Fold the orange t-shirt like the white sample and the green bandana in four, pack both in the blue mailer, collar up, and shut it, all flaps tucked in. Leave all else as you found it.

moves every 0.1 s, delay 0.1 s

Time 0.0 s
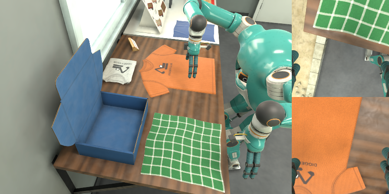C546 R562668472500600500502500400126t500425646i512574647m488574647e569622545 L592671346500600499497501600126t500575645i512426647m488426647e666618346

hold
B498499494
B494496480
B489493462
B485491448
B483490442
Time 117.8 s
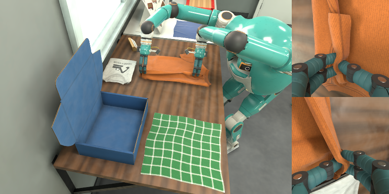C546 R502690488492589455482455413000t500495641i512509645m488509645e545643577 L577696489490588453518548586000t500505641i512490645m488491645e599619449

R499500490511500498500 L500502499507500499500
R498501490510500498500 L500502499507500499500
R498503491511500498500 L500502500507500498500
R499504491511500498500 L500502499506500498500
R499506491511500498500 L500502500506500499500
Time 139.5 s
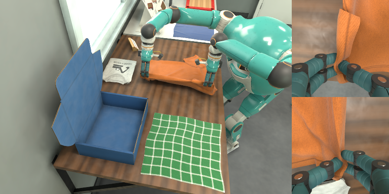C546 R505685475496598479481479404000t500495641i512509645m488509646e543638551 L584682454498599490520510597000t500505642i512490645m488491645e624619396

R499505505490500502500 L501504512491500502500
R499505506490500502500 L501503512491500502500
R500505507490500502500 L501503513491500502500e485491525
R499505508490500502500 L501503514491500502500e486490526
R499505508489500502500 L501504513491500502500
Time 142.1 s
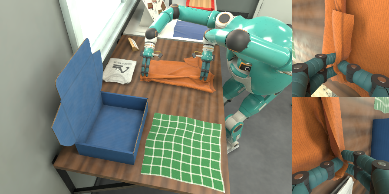C546 R505694487485565425487424437000t500495641i512509646m488510646e551653594 L585694478487577437515564575000t500505642i512490646m488491646e600617449

Rt500516491i500483492m500482491 Lt500483491i500518492m500517492
Rt500514493i500485493m500483492 Lt500485492i500516493m500516493
Rt500509496i500489495m500488494 Lt500490495i500512495m500511495
Rt500497501i500499499m500498498 L500500500t500502501i500502499m500501499
R500498500t500489504i500506501m500505500 L500499499t500511504i500496501m500495501
R500497499t500488504i500507501m500506501 L500498499t500512504i500494501m500494501
R500497498t500486503i500510501m500509501 L500498499t500514503i500491501m500491501
R500498498t500493501i500506500m500506500e499496498 L499498498t500507500i500495500m500495500
R500498498t500495500i500505500m500505500 L499498498t500505500i500495500m500495500
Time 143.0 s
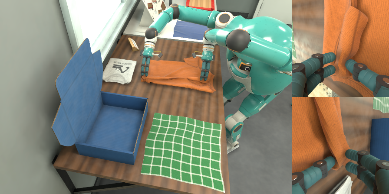C546 R504694486485564425487424437019t500481646i512517647m488517647e551652594 L585694477487577437516564575019t500519646i512483647m488483647e601617448

R500497498t500497500i500504500m500504500 L499498498m500497500
R500498498t500497500i500504500m500504500 L500498498t500504500i500495500m500495500
R500498498 L500498498t500503500
Rm500502500
Rt500499500 Li500499500
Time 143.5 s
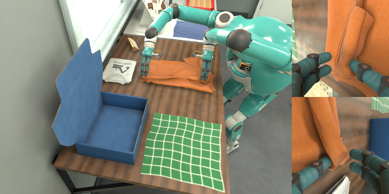C546 R504692485485564425486424437029t500477646i512523646m488522646e551651593 L585693476487577437515564575029t500524646i512478647m488478647e601616447

R501499502 L500499502
R501498505 L501498505
R502496510501500500500 L502496509501500500500
R502495513502500500500 L502494511
R503493514502500500500 L502493512502500500500
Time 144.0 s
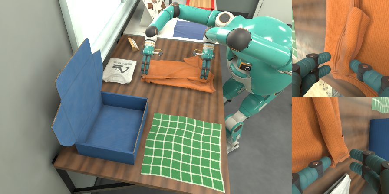C546 R505691488485565426487424436030t500476646i512523646m488523646e552650595 L586691479487577438515563576030t500524646i512477647m488477647e601616448

R503493513502500499500 L503493512503500499500
R503492512505500499500 L502492510505500498500
R502491512509500498500 L501491508507500498500
R502490510512500498500 L501490507509500498500
R503489509512500497500 L501489507510500498500
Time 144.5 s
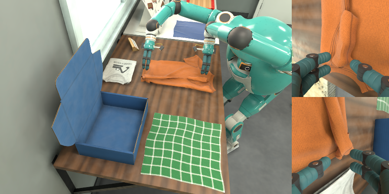C546 R506687495486573433485431429030t500476646i512523646m488523646e554646598 L587687485489583445517556581030t500524646i512477647m488477647e602614448

R504488509512499497500 L500489507510500498500
R504488509513499498500 L499489506510500498500
R504488508513500498500 L499488506510500498500
R505487507513500497500 L499487505510500498500e505495485
R505487506512500497500 L498487504510500498500
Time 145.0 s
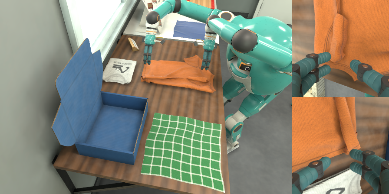C546 R509681500490587451483450415030t500476646i512523646m488523646e552641593 L587681489492592462519539590030t500524646i512477647m488477647e603613441

R505487506511500498500 L498487503510500498500
R504489504509500498500 L498490502507500498500
R502493502507500499500 L499493501505500499500
R500497501
R500499500 L500499500
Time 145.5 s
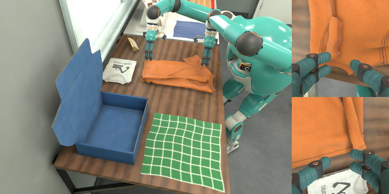C546 R511676503493594466481466408030t500476646i512523646m488523646e549637586 L586676490494597475519526595030t500524646i512477647m488477647e605611433

hold
hold
R500500498t500499500i500501500m500501500 L499501498
R499500495501500499500t500497500i500503500m500503500 L498501496501500499500
R498501491502500499500 L497503493503500499500
R498501487503500500500t500496500i500504500m500504500 L496504490504500499500t500499500i500501500m500501500
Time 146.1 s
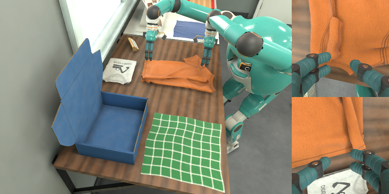C546 R510676502494594467481466408032t500475646i512524646m488524646e548637585 L586676489495597475520525595030t500524646i512477647m488477647e605612432

R498501485504500500500i500503500m500503500 L495505488504500499500
R497502484504500499500t500496500i500504500m500504500e494496478 L495505488505500499500
R497503484504500499500t500496500i500504500m500504500 L495506488505500499500
R497503484504500499500i500504500m500504500 L495507488505500499500
R497504486504500500500t500496500i500504500m500504500 L495508489505500499500
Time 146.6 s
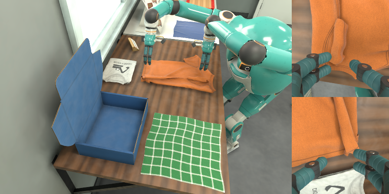C546 R509677494495596473481473406042t500470646i512529647m488529646e545636574 L583679483497599483520517597028t500523646i512478647m488478646e607616423

R498505486504500500500t500496500i500504500m500504500 L495508490505500499500
R498505487504500499500t500495500i500504500m500505500 L496508491505500499500
R498506488504500499500i500504500 L496509491505500499500t500499500
R498506489504500500500t500496500i500505500m500505500 L496509492505500499500i500501500m500501500
R499506489504500500500t500496500 L497509493505500499500
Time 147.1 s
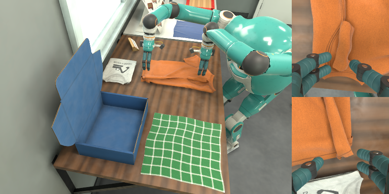C546 R508679487497598481480480404054t500464646i512535647m488535646e543637563 L581683478499600493520507598028t500523646i512478647m488478646e609621414

R499506490504500499500t500496500i500504500m500504500 L498509494505500499500
R499508490504500499500 L498510495504500499500
R499510490505500499500 L498510496504500500500
R499512491505500499500 L498511496503500500500
R499514492505500500500 L498512497502500500500
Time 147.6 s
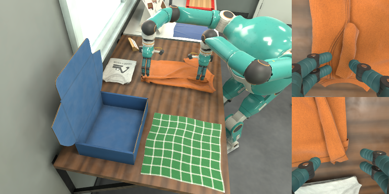C546 R507683482498599489480489403063t500459646i512539647m488539646e543638553 L579688475500600501520499598026t500522646i512479647m488479646e610627408

R499516494505500500500 L498513498502500499500
R500517496504500499500 L499513498502500499500
R500516498504500499500 L500513499e500505498
R500514500503500500500 L500512500501500500500e500503499
R500512500502500500500 L500510500
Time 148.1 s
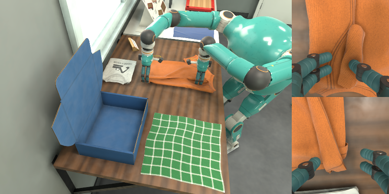C546 R507692479500600497480497402063t500459646i512539646m488539646e543641545 L579695474501600505520495598026t500522646i512479647m488479646e611631406

R500509501 L500508500
R500505501501500500500 L500505500
hold
hold
hold
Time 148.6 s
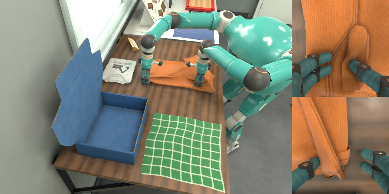C546 R507696480500600500480500402063t500459646i512539646m488539646e543643545 L579698474501600505520495598026t500522646i512479646m488479646e610633405

R500500501 L500502501t500503499i500497500m500497500
R501500503 L501502502t500505499i500495500m500495500
R501500506 L501502503499500500500t500506500i500494501m500494501
R502500509 L501502503t500507501i500493501m500493501
R502500511 L501502503t500507501i500492501m500492501
R503499512 L501502503t500508500i500491500m500491500
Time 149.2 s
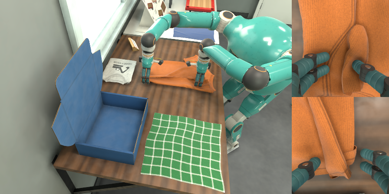C546 R508696483500600500480500402063t500459646i512539646m488539646e543643548 L579698475501600504520496598038t500529645i512474646m488474646e610632406

R502499513e499495513 L501502503499500500500t500507500i500491500m500491500
R502499513 Lt500504500i500490500m500490500
R502497512 L500502502t500501500i500491500m500491500
R502496512 L500502502t500501500i500491500m500491500
R502495512 L501502502
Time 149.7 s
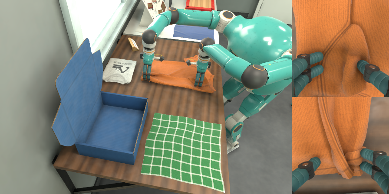C546 R509694490500600500480500402063t500459646i512540646m488539646e542641557 L579698477501600503520497598055t500536645i512463646m488463646e609632408

R502495512 L501502502500500500500t500503500i500492501m500492501
R502495512 L501502503499500500500t500503500
R501495512 L501502503t500505500i500492501m500492501
R502496512 L501502502
R502497512 L500502502t500505500i500493500m500493500
